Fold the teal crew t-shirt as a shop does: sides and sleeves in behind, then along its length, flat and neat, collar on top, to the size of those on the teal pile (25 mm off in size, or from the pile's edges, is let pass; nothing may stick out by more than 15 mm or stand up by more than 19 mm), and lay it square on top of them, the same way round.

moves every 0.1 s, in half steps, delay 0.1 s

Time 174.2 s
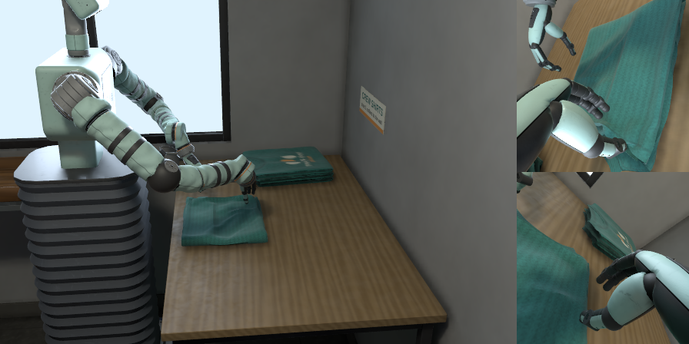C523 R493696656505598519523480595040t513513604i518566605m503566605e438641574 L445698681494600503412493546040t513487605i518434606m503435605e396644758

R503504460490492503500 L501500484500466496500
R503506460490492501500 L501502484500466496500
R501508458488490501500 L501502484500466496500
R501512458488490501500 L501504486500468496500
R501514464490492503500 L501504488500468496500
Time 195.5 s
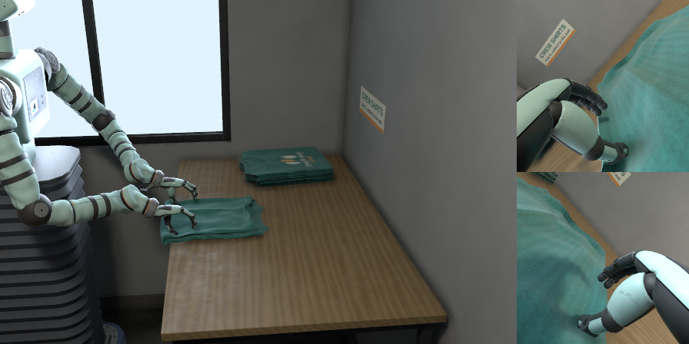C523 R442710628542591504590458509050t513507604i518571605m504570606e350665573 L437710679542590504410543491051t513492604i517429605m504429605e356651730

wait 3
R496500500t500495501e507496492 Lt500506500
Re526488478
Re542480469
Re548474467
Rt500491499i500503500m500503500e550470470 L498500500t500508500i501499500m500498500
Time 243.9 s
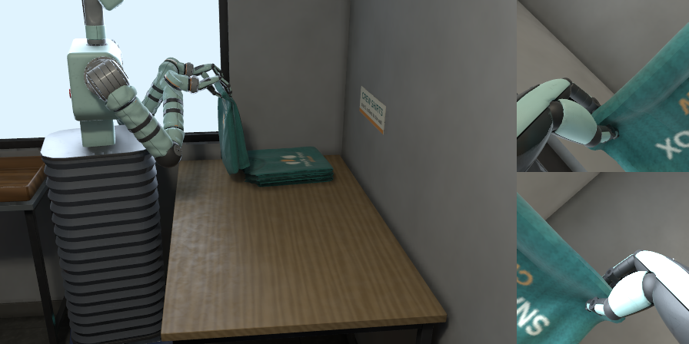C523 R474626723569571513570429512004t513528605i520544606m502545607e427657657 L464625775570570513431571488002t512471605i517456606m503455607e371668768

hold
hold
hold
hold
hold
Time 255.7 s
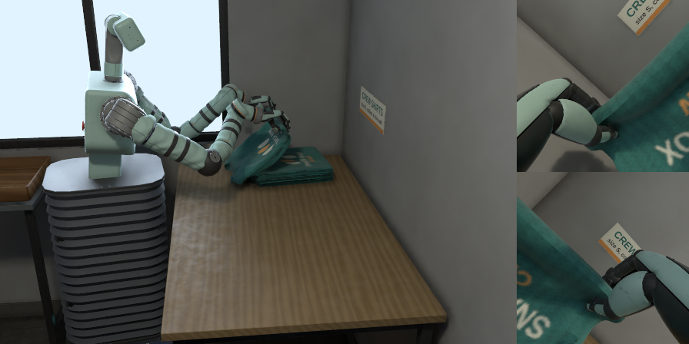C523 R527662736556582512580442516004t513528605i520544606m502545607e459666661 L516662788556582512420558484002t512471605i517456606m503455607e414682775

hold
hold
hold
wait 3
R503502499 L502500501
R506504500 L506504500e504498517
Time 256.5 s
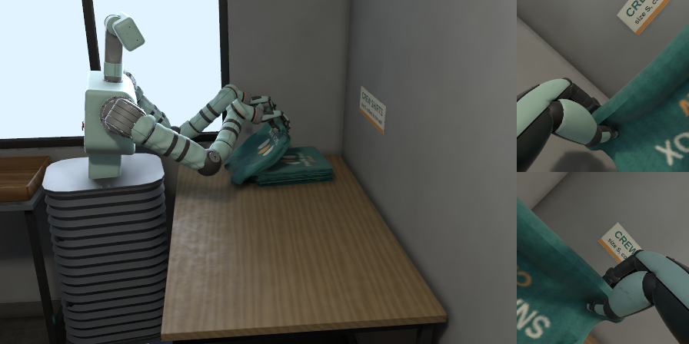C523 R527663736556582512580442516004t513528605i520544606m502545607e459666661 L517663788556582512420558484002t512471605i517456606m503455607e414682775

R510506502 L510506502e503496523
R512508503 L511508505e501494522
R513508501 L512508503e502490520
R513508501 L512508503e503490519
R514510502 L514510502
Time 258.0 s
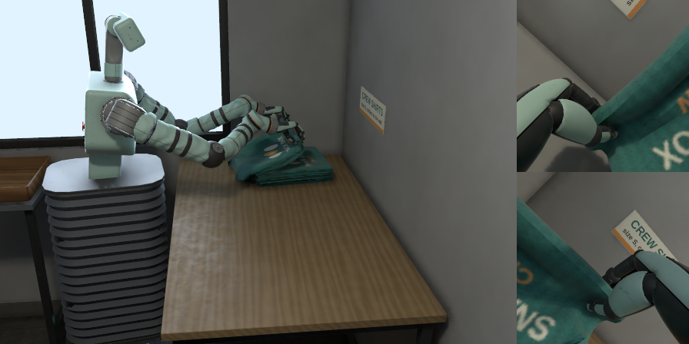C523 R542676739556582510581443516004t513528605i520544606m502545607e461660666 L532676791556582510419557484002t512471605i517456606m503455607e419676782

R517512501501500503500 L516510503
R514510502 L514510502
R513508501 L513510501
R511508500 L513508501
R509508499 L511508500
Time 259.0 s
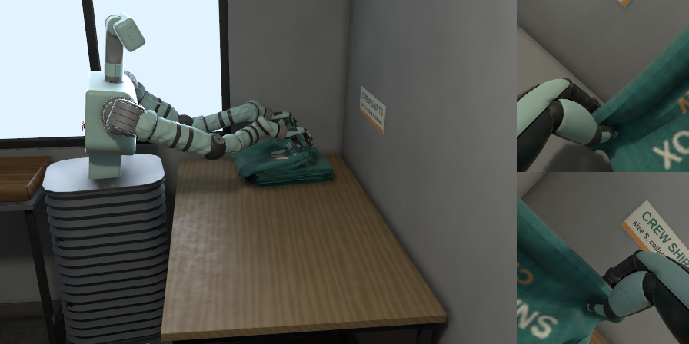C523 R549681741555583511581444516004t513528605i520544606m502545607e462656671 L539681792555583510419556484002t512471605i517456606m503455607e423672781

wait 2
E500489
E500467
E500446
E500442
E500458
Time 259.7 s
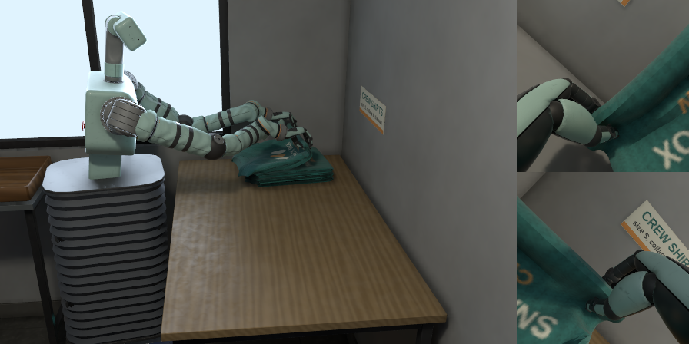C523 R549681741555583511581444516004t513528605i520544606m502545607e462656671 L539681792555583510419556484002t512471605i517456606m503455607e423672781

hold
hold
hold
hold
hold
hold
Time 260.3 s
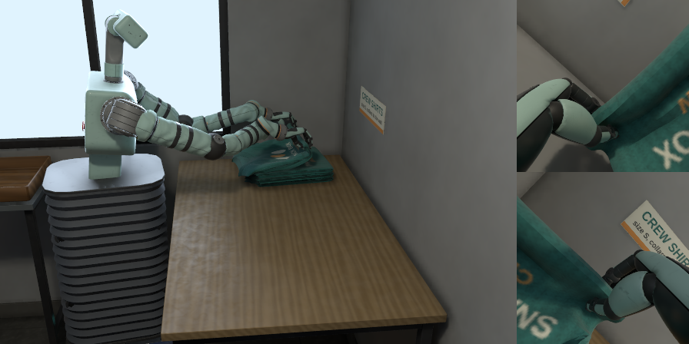C523 R549681741555583511581444516004t513528605i520544606m502545607e462656671 L539681792555583510419556484002t512471605i517456606m503455607e423672781

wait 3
R496494498 L498494499
Re508502497 L498492499e508504501
R497494497e513514495 Le509516504
Re514528493 L499494497e511526505
Re516532494 L499492497e516530504
R498492499e519536495 Le517536505
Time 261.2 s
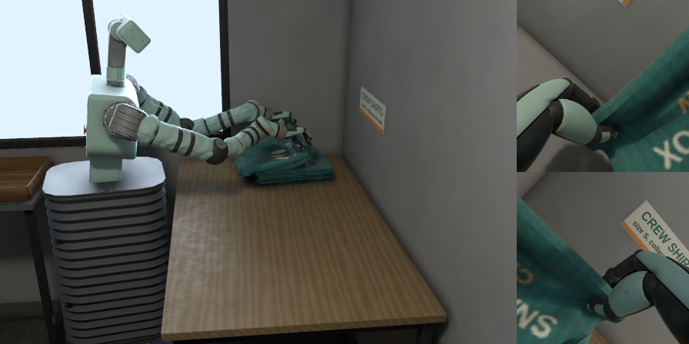C523 R549681740555583511581444516004t513528605i520544606m502545607e465662669 L539681792555583510419556484002t512471605i517456606m503455607e425678782

Re519540495 Le519538506
Re520542498 L498492499500500500500e522540505
R499496497e520540500 L498494499e522538505
Re519538501 Le520534504
Re516530503 L496496498e518530503
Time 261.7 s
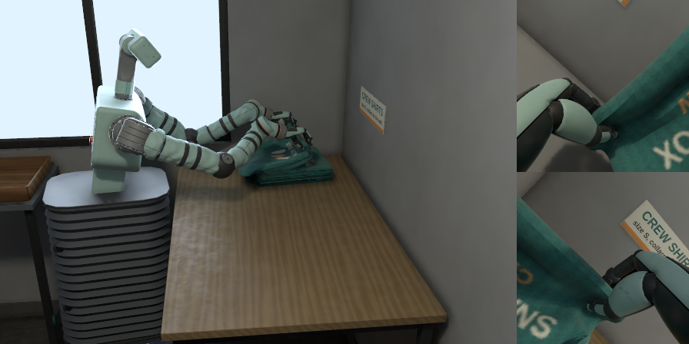C523 R549681741555583511581444516004t513528605i520544606m502545607e470673668 L539681792555583510419556484002t512471605i517456606m503455607e429689783

R496496498500500500500e514524504 Le516524503
R496498498e509518504 L499498497e514516502
Re505510504 Le510508502
L498496499
hold
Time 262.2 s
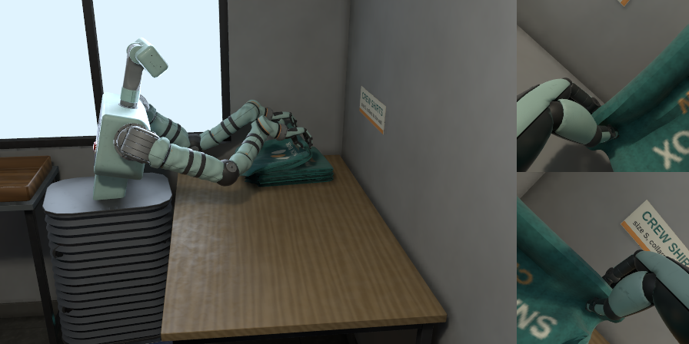C523 R549681740555583511581444516004t513528605i520544606m502545607e472678668 L539681792555583510419556484002t512471605i517456606m503455607e432694784

hold
hold
hold
hold
hold
hold
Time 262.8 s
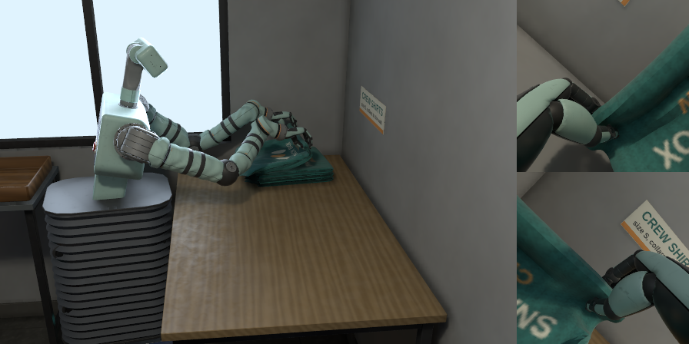C523 R549681741555583511581444516004t513528605i520544606m502545607e472678668 L539681792555583510419556484002t512471605i517456606m503455607e431694784

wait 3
R503498499 L503498499
R506500500 L506498500
R510500502 L508500501
R512500503 L512500503
R514500502501498498500 L514502504
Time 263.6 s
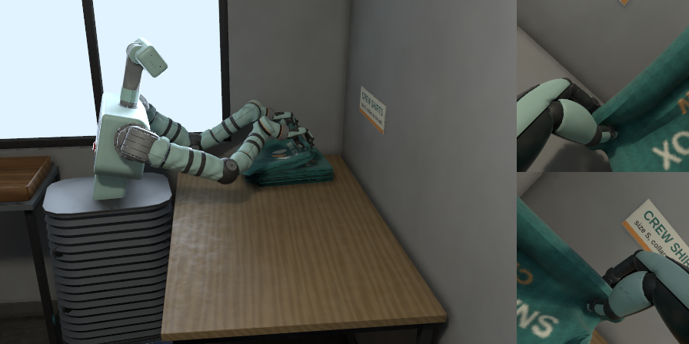C523 R552682741555583511582444516004t513528605i520543606m502545607e472677669 L541682793555583510419556484002t512471605i517456606m503455607e433692784

R514500502 L514500502503498499500
R514500502501500498500 L514500502
R514500502 L514502502501500498500
R514500502 L514502504
R512500503501500498500 L514500504
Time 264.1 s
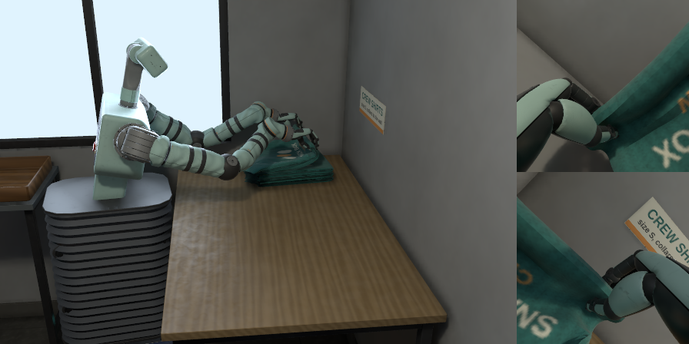C523 R556683742555582511581443516004t513528605i520544606m502545607e473674671 L546683794556582512419557484002t512471605i517456606m503455607e435690784

R510500502 L510498502
R508500501 L506498500
L503496499501500498500
hold
hold
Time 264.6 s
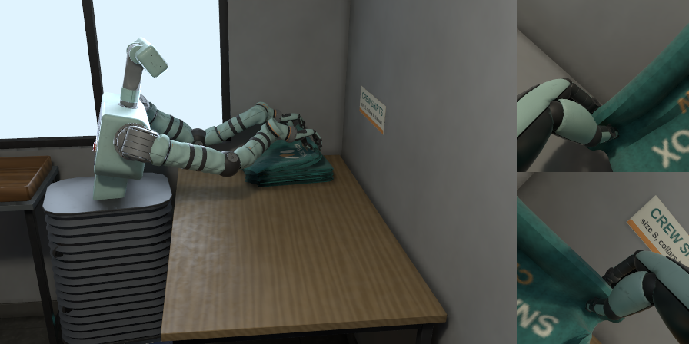C523 R559684743556582511580443516004t513528605i520544606m502545607e473672673 L548683795556582512420557484002t512471605i517456606m503455607e436688784

R497496497
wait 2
R501498498 L501498498
R504500500 L504500500
R504502500 L506502500499500502500
R506504500499500502500 L506504500
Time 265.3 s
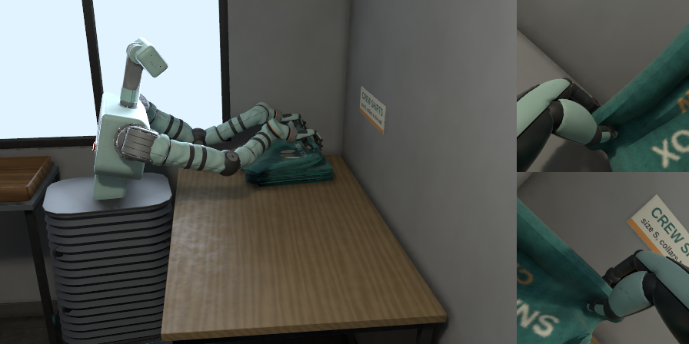C523 R560684743556582511580443516004t513528605i520544606m502545607e473671674 L549684795556582511419557484002t512471605i517456606m503455607e437687784

R509506499 L508506501
R507506499 L508508501
R507506499 L509506499499500502500
R507508499499500502500 L507506499
R507510499 L506510500
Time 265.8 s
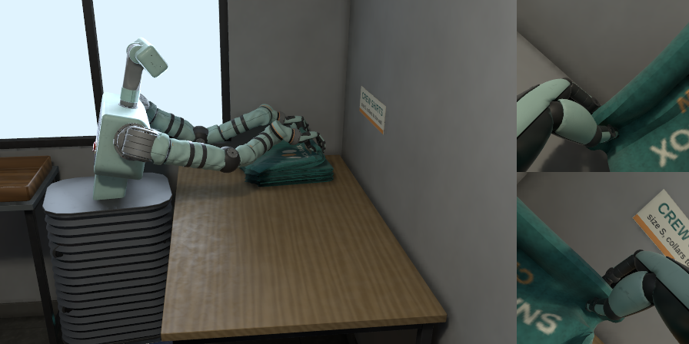C523 R563687744555583511581444517004t513528605i520544606m502545607e473669676 L552687796555583511419556483002t512471605i517456606m503455607e439684784

R504510500501500503500 L504510500501500503500
R503508499 L504508500
R501508498 L503508499
R501506498 L501506498
R501504498 L501504498
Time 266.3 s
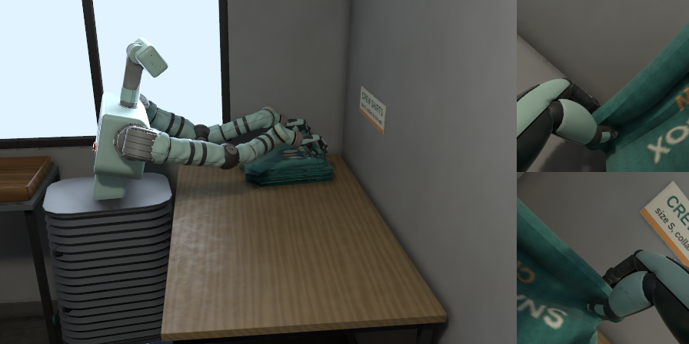C523 R565691744554584511582445516004t513528605i520544606m502545607e472667679 L554691796553584511418555484002t512471605i517456606m503455607e439683783

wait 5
R494496498
hold
R495496496
hold
hold
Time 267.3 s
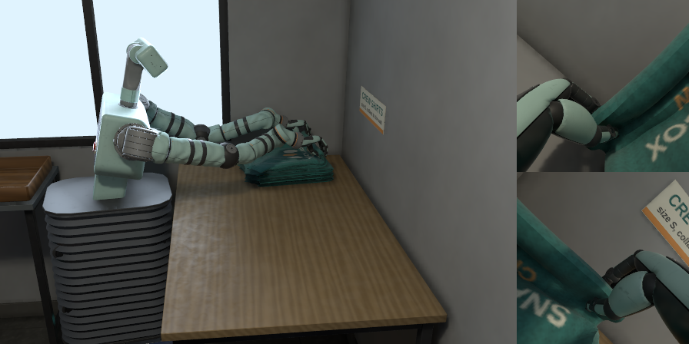C523 R565691745554584511582445517004t513528605i520544606m502545607e472667679 L554691796553584511418555484002t512471605i517456606m503455607e440683783

Ri498498499m501505500
Ri499505501
Rm501505500
Ri499511501m501509502
R495496496499500502500i498510501m501510503
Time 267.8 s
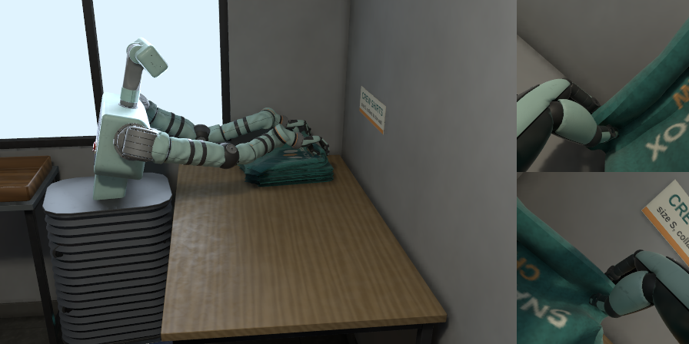C523 R565691745554584511582445517005t513538602i519555608m503555608e472667679 L554691796553584511418555484002t512471605i517456606m503455607e440683783

Ri498511500m501510502
Ri499511500m500511502
Ri500509500m500511501
Ri500510499m500511501
Rm500509499
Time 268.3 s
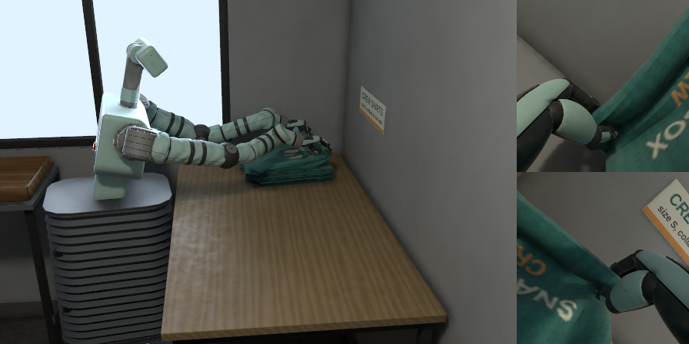C523 R565691744553584511582446517012t514548598i518572608m504573612e472667679 L554691796553584511418555484002t512471605i517456606m503455607e440683783

Rm500508499
Ri500505499m500507499
Rm500508498
Rm500508498 Li500495501m501495500
Ri500505499m500507498 Li499495501
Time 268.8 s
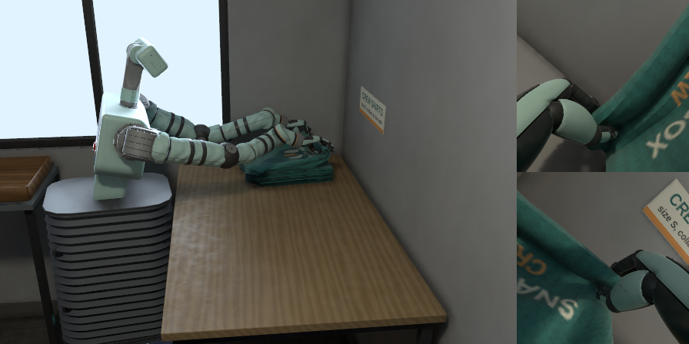C523 R565691744553584511582446517019t515549597i518575608m504585610e472667679 L554691796553584511418555484003t512470605i518455606m503454607e440683783

Rm500508498 Li499495501m501495500
Rm500508497 Li499492501m500490503
Ri500504499m500508497 Li500492501m500490503
Ri500504499m500507497 Li500493500m500490502
Ri500504499m500508497 Li500495500m500489501
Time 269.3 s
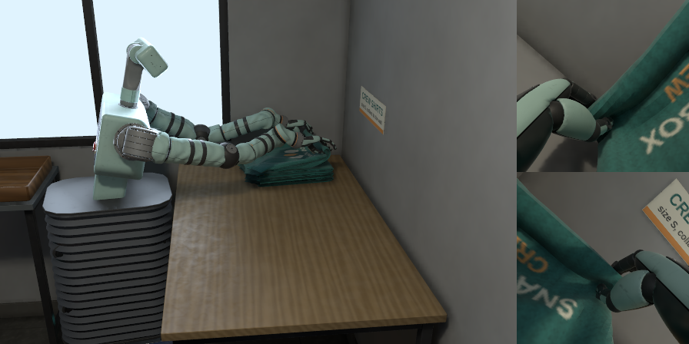C523 R565691744553584511582446517026t515549597i518579607m503596606e472667679 L554691796553584511418555484006t514456600i517438609m504437611e440683783

Ri500504499m500508497 Li500495500m500490501
Ri500504499 Lm500490500
Ri500504499 Li500495500m500491500
Ri500504499m500501499 Li500495499m500492499
Ri500505499 Li500495500m500492499
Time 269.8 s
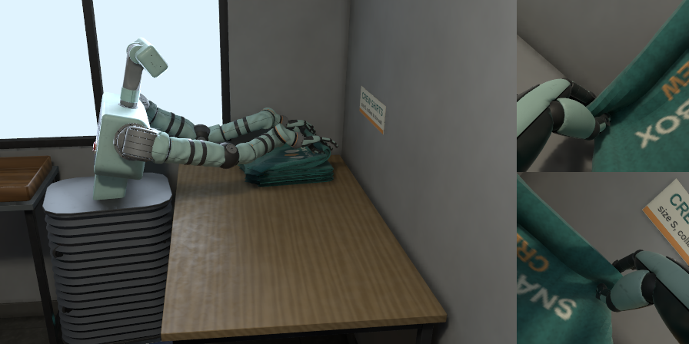C523 R565691744553584511582446517031t515549597i518583606m503604603e472667679 L554691796553584511418555484012t514452598i517431609m503424611e440683783

Ri501505499 Li500495499m500492498
Ri501505499 Lm500492498
Ri501505498 Li501492499m500492498
Ri500506498 Li501490498m500492498
Ri500504498 Li501490498m500492498
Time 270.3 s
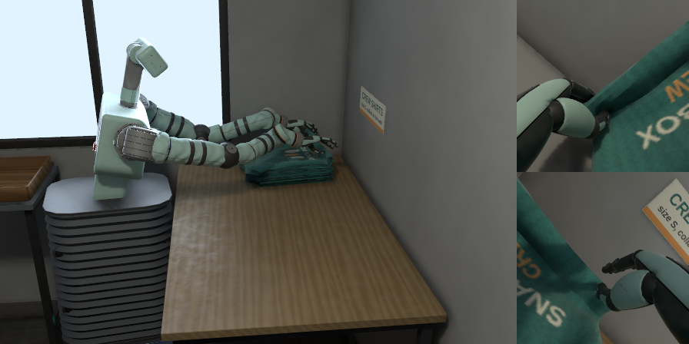C523 R565691744553584511582446517034t515550596i519588604m503604602e472667679 L554691796553584511418555484021t515450597i518421607m503411608e440683783

Li500491497m500492497
Ri500504498 Li500492497m500493497
Lm500493497
Lm500493497
Lm500494497
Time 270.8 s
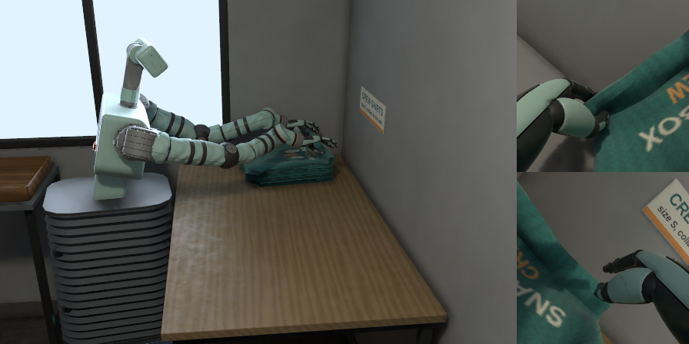C523 R565691744553584511582446517034t515550596i518590604m503604602e472667679 L554691796553584511418555484030t515450597i518413605m503400604e440683783

hold
Ri500504498
Li501496498
hold
hold
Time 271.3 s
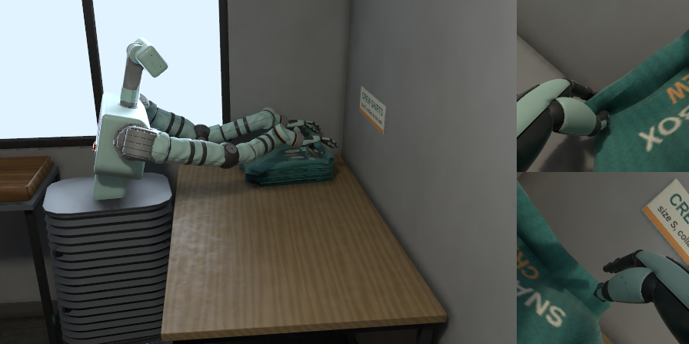C523 R565691744553584511582446517035t515550596i518591604m503604602e472667679 L554691796553584511418555484033t515450597i518413605m503396602e440683783

hold
Ri501504498 Li500496498
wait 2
Ri500504498
Lt501505502i500496498m500491495
Lt501506503i501496498m500490495
Ri500504498 Lm500491495
Lt501506503m500494497
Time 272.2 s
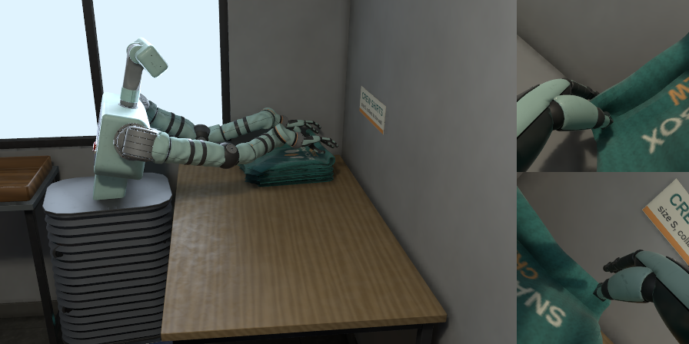C523 R565691744553584511582446517035t515550596i518591603m503604602e472667679 L554691796553584511418555484039t516453598i518412605m503390599e440683783

Ri500504498 Lt500506503m500495498
Lt500506502i500496498m500496498
Lt500506502m500496498
Lt499507502
Lt497507502
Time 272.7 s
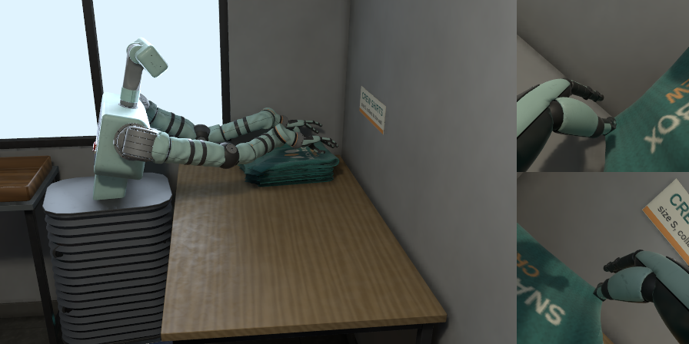C523 R565691744553584511582446517035t515550596i518592603m503604602e472667679 L554691796553584511418555484053t517462602i519412604m503381595e440683783

Ri500504498
Lt497504501
Li501496498
Ri501504498
R496492498t501475508i500477503m500467503 L497494497499500502500t500525500i499515501m500538512
R496484500t499459509i500483503m500470503 L498484495t500532500i498510501m500540511
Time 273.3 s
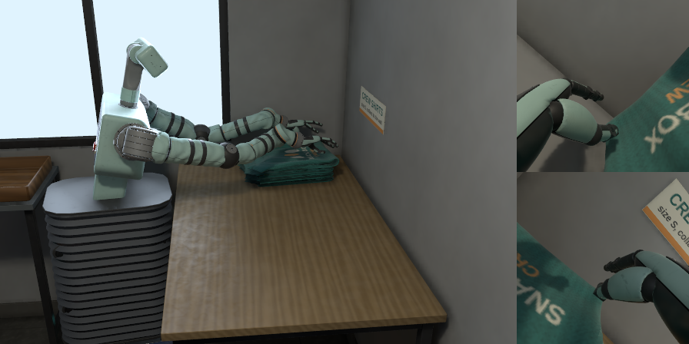C523 R565691745553584511582446517034t515547598i519590604m503598604e472667680 L554691796553584511418554484060t513472605i519413605m503386598e440683783

R493476501t500457507i499491501m500481501 L497476492t500534500i499502501m500529507
R490470502499500502500t501462502i499508499m500504499 L496470490499500502500t500526498i500489498m500503500
R490470502498500504500t498472498i500513498m500513500 L495468487
R488472502t497482497m500511500 L493470486501500503500
R487476499500500504500 L491476490500500504500
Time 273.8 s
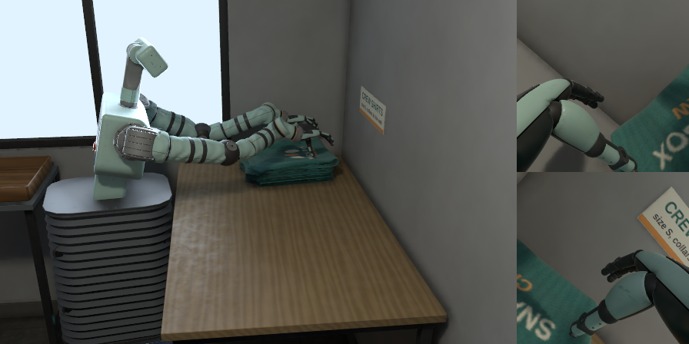C523 R563685746551585510583448517081t514493604i518587604m503588605e473665680 L554685794551585511417553483081t513510603i518413605m503411605e441681782

R484482496499500508500t499496499 L489482491499500508500
R480486496498500510500 L484488491498500510500
R474492494497500512500 L477490493497500512500
R467492490496500514500 L469492491496500514500
R461492490496500514500e503508488 L463492491498500514500
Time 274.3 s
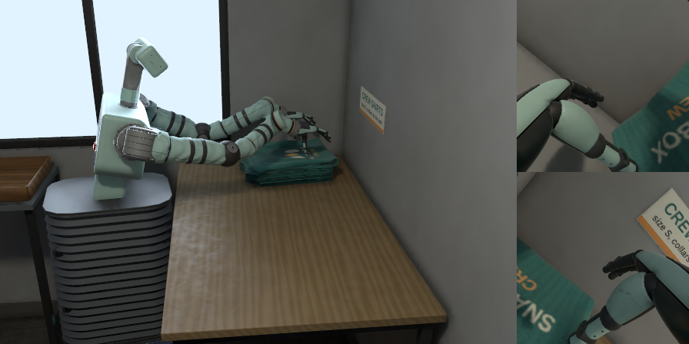C523 R558682745542590508588457518081t513489603i518589604m503590605e473666678 L549682792543590509412544482081t513511603i518413605m503411605e441681781

R457492488498500514500 L458492491497500516500
R455494488497500516500 L454492491497500516500
R456496490495500517500 L454494491497500516500
R458496491495500517500 L458496491497500516500
R463496491497500516500 L463496491497500516500
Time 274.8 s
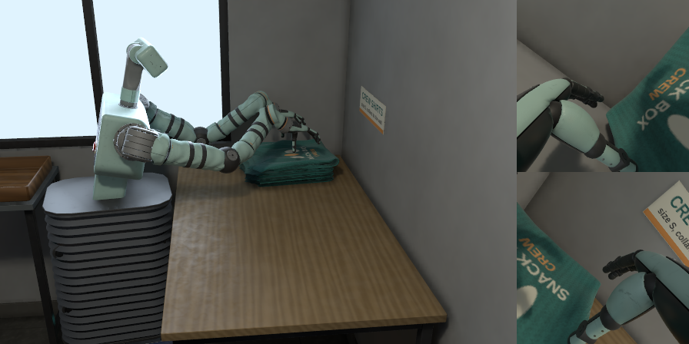C523 R546682743529596506594471519081t513489603i518589604m503590605e473671676 L537682790529595506406530482081t513511603i518413605m503411605e439685779

R466500492497500516500 L466498492495500517500
R469504491496500516500 L469502491495498517500e501494507
R471506492496500514500e503496497 L471504492497500516500e497496516
R472508495496500514500e508490491 L474508495498500514500
R474508494496500514500e508488492 L474510494498500514500
